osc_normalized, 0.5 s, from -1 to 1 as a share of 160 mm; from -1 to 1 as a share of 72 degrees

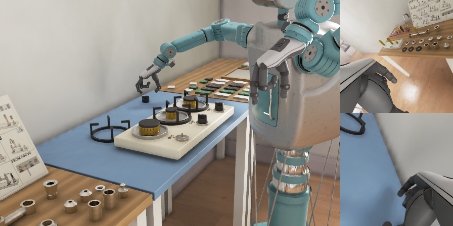R 463 -547 71, -1 1 -100, 100 -5 -1, 39, tips 15 10 115, 15 84 115, 6 44 74. L 389 489 343, 0 0 -100, -97 -24 0, 48, tips 15 -3 124, 15 -90 126, 6 -43 74. Base. Camera 858 1334 628, -24 -91 -33, -97 26 -2

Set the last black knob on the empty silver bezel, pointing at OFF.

[0.003, -0.421, -0.098, 0.000, -0.003, 0.054, 0.20, 0.000, 0.000, 0.000, 0.000, 0.000, 0.000, 0.000, 0.000, 0.000, 0.000, 0.000, 0.000, 0.000, 0.000, 0.000, -0.02, 0.000, 0.000, 0.000, 0.000, 0.000, 0.000, 0.000, 0.000, 0.000, 0.000, 0.000, 0.000]
